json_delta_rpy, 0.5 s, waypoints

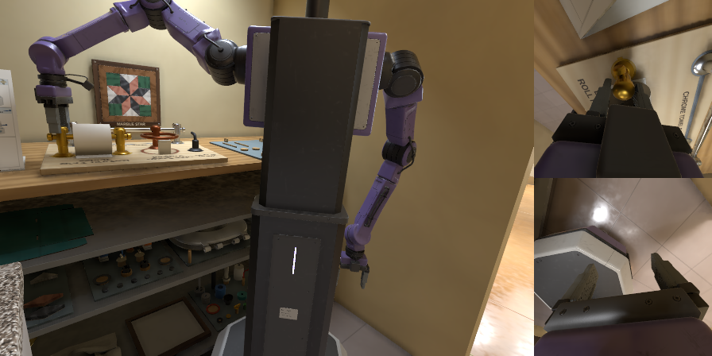R 199 -242 419, 0 0 -100, 0 -100 0, 94. L 17 737 958, 1 0 -100, 97 25 1, 41. Base. Camera -774 34 1082, 96 7 -27, 10 -99 7

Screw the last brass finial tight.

{"right": {"position": {"x": 0.0, "y": 0.1, "z": 0.1}}, "left": {"position": {"x": -1.2, "y": 0.7, "z": 0.2}, "rotation": {"roll": 0.0, "pitch": 0.2, "yaw": 61.3}, "grip": 0.43}}
